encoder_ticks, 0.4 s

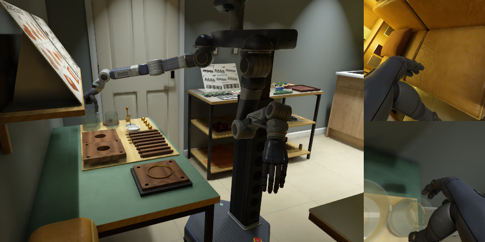R joints 42 78 -82 20 70 -45 12, 674 -560 116, 0 0 -100, 86 -51 0, 78, tips 15 0 124, 24 93 125, 6 93 125, -10 41 66, -21 39 60. L joints 84 -6 -7 123 17 -84 -27, 223 480 87, 0 0 -100, -70 -72 0, 96, tips 15 12 123, 21 -106 124, 4 -106 125, -13 -107 122, -28 -104 102. Torso joints 614. Base. Camera 810 1046 547, -41 -86 -32, -90 43 0
2525,2930,1119,2273,2850,1541,2187,78,15,0,124,24,93,125,6,93,125,-10,41,66,-21,39,60,2999,1979,1964,3452,2243,1087,1738,96,15,12,123,21,-106,124,4,-106,125,-13,-107,122,-28,-104,102,614,0,0,2048

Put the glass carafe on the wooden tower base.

2519,2919,1123,2260,2849,1554,2180,78,14,0,124,24,93,125,6,93,125,-10,41,66,-20,39,60,2999,1979,1964,3452,2243,1087,1738,96,15,12,123,21,-106,124,4,-106,125,-13,-107,122,-28,-104,102,614,0,0,2048
